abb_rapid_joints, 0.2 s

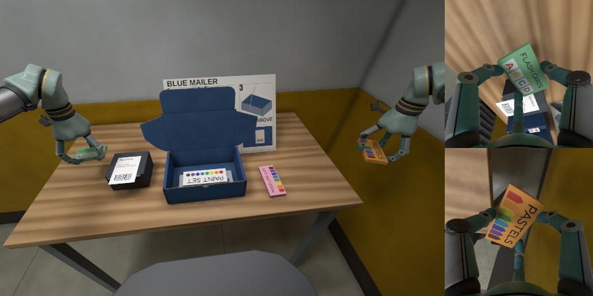R joints 102 61 -107 55 -114 105 -108, 516 -586 889, 0 1 -100, -38 -93 -1, 71, tips 0 -50 147, 34 21 146, -34 21 146. L joints 94 42 -94 63 -122 110 -5, 605 366 890, 0 0 -100, 99 16 0, 65, tips 0 48 147, 31 -19 145, -32 -19 146. Torso joints 280. Base. Camera 108 -11 1322, 74 -9 -67, -12 -99 0
T_ROB_R: MoveAbsJ [101.5,61.1,-107.2,55.0,-114.3,105.5,-108.3], vmax, fine, tool0;
T_ROB_R: g_MoveTo 71.0;
T_ROB_R: Set_thumb [0.0,-50.1,146.7];
T_ROB_R: Set_index [34.4,20.8,146.0];
T_ROB_R: Set_middle [-34.4,20.9,146.1];
T_ROB_L: MoveAbsJ [94.4,41.9,-94.4,62.9,-121.8,109.7,-5.4], vmax, fine, tool0;
T_ROB_L: g_MoveTo 64.7;
T_ROB_L: Set_thumb [0.0,47.8,146.7];
T_ROB_L: Set_index [30.9,-19.0,145.5];
T_ROB_L: Set_middle [-31.6,-19.4,145.7];
Set_torso [279.8];
Set_base [0.0,0.0,0.0];

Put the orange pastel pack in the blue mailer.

T_ROB_R: MoveAbsJ [101.6,61.3,-107.1,56.6,-114.6,105.5,-106.2], vmax, fine, tool0;
T_ROB_R: g_MoveTo 55.6;
T_ROB_R: Set_thumb [0.0,-36.7,145.6];
T_ROB_R: Set_index [32.0,12.1,144.9];
T_ROB_R: Set_middle [-32.1,12.3,145.0];
T_ROB_L: MoveAbsJ [94.4,41.8,-94.4,62.7,-121.8,109.7,-5.5], vmax, fine, tool0;
T_ROB_L: g_MoveTo 49.7;
T_ROB_L: Set_thumb [0.0,35.4,145.4];
T_ROB_L: Set_index [31.6,-11.4,144.5];
T_ROB_L: Set_middle [-31.2,-11.1,144.7];
